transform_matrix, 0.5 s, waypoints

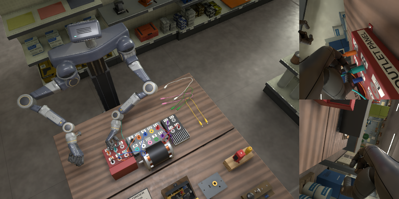R 549 -423 200, 48 -69 -53, 82 57 0, 12, tips 17 28 106, 17 66 107, 6 44 74, -10 41 66, -21 40 59. L 536 -154 86, 86 -1 -50, 1 100 -1, 0, tips 16 -38 105, 19 -54 108, 7 -44 63, -10 -42 56, -22 -42 51. Base. Camera 1181 -140 1587, -50 22 -84, 48 88 -5
right matrix: -0.303 0.820 0.485 0.549 0.437 0.572 -0.694 -0.423 -0.847 0.001 -0.532 0.200; gripper: 0.012; thumb: 0.017 0.028 0.106; index: 0.017 0.066 0.107; middle: 0.006 0.044 0.074; ring: -0.010 0.041 0.066; little: -0.021 0.040 0.059
left matrix: -0.502 0.009 0.865 0.536 -0.002 1.000 -0.011 -0.154 -0.865 -0.007 -0.502 0.086; gripper: 0.000; thumb: 0.016 -0.038 0.105; index: 0.019 -0.054 0.108; middle: 0.007 -0.044 0.063; ring: -0.010 -0.042 0.056; little: -0.022 -0.042 0.051
base: 0.000 0.000 0.000

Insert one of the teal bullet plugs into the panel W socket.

right matrix: -0.303 0.821 0.485 0.546 0.436 0.572 -0.695 -0.417 -0.847 0.001 -0.531 0.201; thumb: 0.017 0.027 0.107; index: 0.017 0.066 0.108; middle: 0.006 0.044 0.075
left matrix: -0.500 0.010 0.866 0.535 0.003 1.000 -0.009 -0.155 -0.866 -0.002 -0.500 0.095; gripper: 0.015; thumb: 0.017 -0.025 0.107; index: 0.017 -0.069 0.107; middle: 0.006 -0.043 0.070; ring: -0.010 -0.041 0.062; little: -0.021 -0.040 0.058
